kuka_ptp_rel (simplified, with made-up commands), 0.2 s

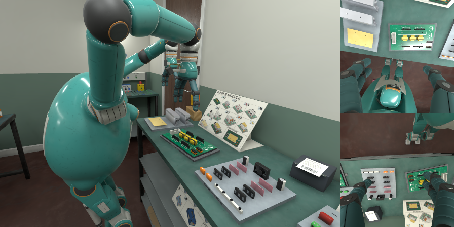R joints 29 139 4 117 -38 86 118, 300 -327 325, 0 1 -100, 0 100 1, 112, tips 0 -65 146, 12 64 147, -12 64 147. L joints 126 41 -67 90 -62 104 -1, 387 -3 339, 0 0 -100, 10 -99 0, 113, tips 0 66 146, 12 -64 147, -12 -64 147. Torso joints 464. Base. Camera -19 -864 482, 41 86 -31, 91 -42 2

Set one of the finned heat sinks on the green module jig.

R: PTP_REL {A1 7.25, A2 -6.58, A3 -8.02, A4 4.96, A5 -6.59, A6 0.24, A7 2.51}
R: GRIP(97.7)
R: SET_thumb({thumb_x 0.0, thumb_y 4.1, thumb_z -0.3})
R: SET_index({index_x 0.0, index_y -7.3, index_z -0.2})
R: SET_middle({middle_x 0.0, middle_y -7.3, middle_z -0.2})
L: PTP_REL {A1 -2.29, A2 4.50, A3 -4.71, A4 1.47, A5 -1.43, A6 -3.45, A7 3.77}
L: GRIP(96.7)
L: SET_thumb({thumb_x 0.0, thumb_y -4.6, thumb_z 0.2})
L: SET_index({index_x 0.0, index_y 7.8, index_z 0.2})
L: SET_middle({middle_x 0.0, middle_y 7.8, middle_z 0.2})
SET_torso({t1 1.0})
